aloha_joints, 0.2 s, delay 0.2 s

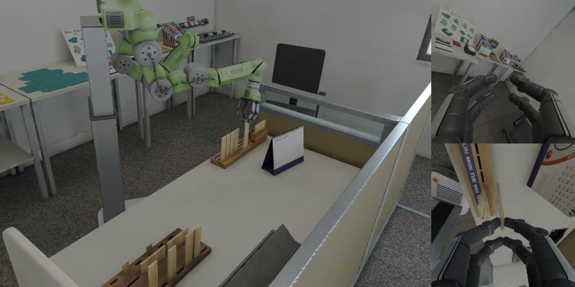R joints -1 16 76 7 48 -157 121, 529 -267 223, -30 -30 -90, 54 -84 10, 0, tips 19 -9 146, 18 7 146, -18 5 146, -18 -5 146. L joints 7 -24 66 92 72 105 -42, 423 482 451, 11 98 -15, 82 0 58, 20, tips 19 18 147, 18 -18 147, -18 -18 147, -18 18 147. Torso joints 722. Base. Camera -148 -1664 939, 31 82 -48, 94 -33 4
[0.120, -0.424, 1.157, 1.605, 1.262, 1.829, -0.740, 0.16, 0.019, 0.018, 0.147, 0.018, -0.018, 0.147, -0.018, -0.018, 0.147, -0.018, 0.018, 0.147, -0.014, 0.285, 1.320, 0.127, 0.845, -2.743, 2.118, 0.00, 0.019, -0.009, 0.146, 0.018, 0.007, 0.146, -0.018, 0.005, 0.146, -0.018, -0.005, 0.146, 0.722, 0.000, 0.000, 0.000]

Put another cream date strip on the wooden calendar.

[0.120, -0.442, 1.189, 1.587, 1.263, 1.827, -0.735, 0.16, 0.019, 0.018, 0.147, 0.018, -0.018, 0.146, -0.018, -0.018, 0.147, -0.018, 0.019, 0.147, -0.108, 0.248, 1.270, 0.182, 0.881, -2.733, 2.220, 0.00, 0.019, 0.008, 0.138, 0.019, -0.017, 0.133, -0.018, -0.019, 0.132, -0.018, 0.017, 0.132, 0.720, 0.000, 0.000, 0.000]
